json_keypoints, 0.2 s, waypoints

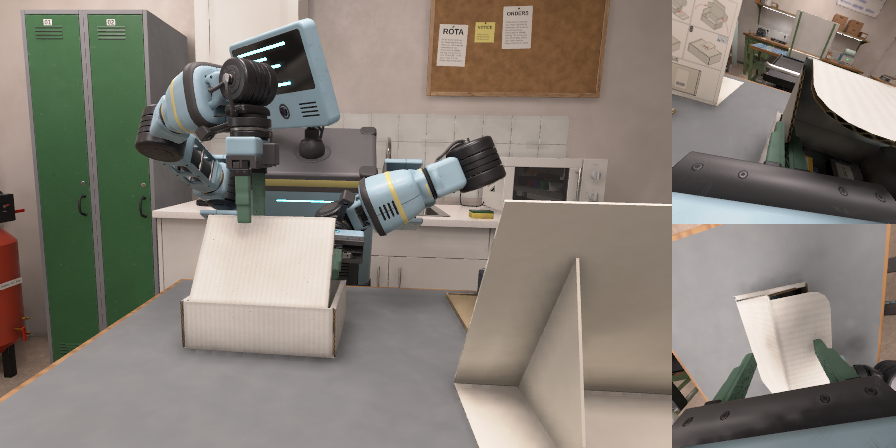R 571 -52 207, 0 2 -100, -100 3 0, 80. L 582 83 114, 97 2 -25, 3 -100 5, 2. Base. Camera 1280 123 300, -99 -5 -15, -5 100 2
{"right": {"points": [570.7, -54.2, 327.4, 620.6, -53.4, 207.4, 521.0, -50.7, 207.4]}, "left": {"points": [466.2, 80.6, 144.0, 582.7, 72.0, 114.4, 581.9, 94.0, 113.4]}, "base": [0.0, 0.0, 0.000]}

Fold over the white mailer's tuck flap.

{"right": {"points": [577.8, -53.5, 305.4, 619.1, -53.7, 185.4, 536.5, -52.4, 185.4]}, "left": {"points": [469.4, 81.2, 145.6, 585.7, 76.5, 114.8, 584.6, 96.4, 113.9]}, "base": [0.0, 0.2, 0.000]}
